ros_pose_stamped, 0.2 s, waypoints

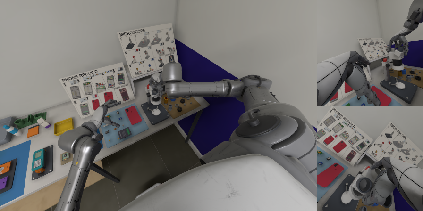R 587 -282 254, 9 -3 -100, 100 -1 9, 77, tips 12 8 134, 27 101 136, 8 101 135, -11 46 60. L 553 -32 222, 19 -65 -73, -80 33 -50, 104, tips 9 10 133, 25 -112 135, 7 -113 135, -11 -113 131. Base. Head -29 50. Camera 123 -40 741, 56 -31 -77, -49 -87 0
right_pose: {position: {x: 0.5867, y: -0.2820, z: 0.2539}, orientation: {x: 0.709, y: 0.704, z: 0.021, w: 0.040}}
right_gripper: {position: 0.0773}
right_thumb: {thumb_x: 0.0116, thumb_y: 0.0076, thumb_z: 0.1336}
right_index: {index_x: 0.0268, index_y: 0.1011, index_z: 0.1356}
right_middle: {middle_x: 0.0075, middle_y: 0.1012, middle_z: 0.1355}
right_ring: {ring_x: -0.0107, ring_y: 0.0461, ring_z: 0.0603}
left_pose: {position: {x: 0.5527, y: -0.0315, z: 0.2222}, orientation: {x: 0.453, y: -0.813, z: 0.356, w: 0.083}}
left_gripper: {position: 0.1037}
left_thumb: {thumb_x: 0.0088, thumb_y: 0.0099, thumb_z: 0.1331}
left_index: {index_x: 0.0249, index_y: -0.1125, index_z: 0.1348}
left_middle: {middle_x: 0.0065, middle_y: -0.1125, middle_z: 0.1353}
left_ring: {ring_x: -0.0114, ring_y: -0.1132, ring_z: 0.1313}
base: {forward: 0.0000, left: 0.0000, turn_left: 0.000}
head: {pan: -0.507, tilt: 0.873}

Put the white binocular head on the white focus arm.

right_pose: {position: {x: 0.5859, y: -0.2816, z: 0.2507}, orientation: {x: 0.709, y: 0.704, z: 0.021, w: 0.040}}
right_gripper: {position: 0.0624}
right_thumb: {thumb_x: 0.0096, thumb_y: 0.0445, thumb_z: 0.1286}
right_index: {index_x: 0.0252, index_y: 0.0792, index_z: 0.1356}
right_middle: {middle_x: 0.0060, middle_y: 0.0784, middle_z: 0.1322}
right_ring: {ring_x: -0.0107, ring_y: 0.0458, ring_z: 0.0601}
left_pose: {position: {x: 0.5522, y: -0.0313, z: 0.2224}, orientation: {x: 0.453, y: -0.813, z: 0.357, w: 0.083}}
head: {pan: -0.504, tilt: 0.873}
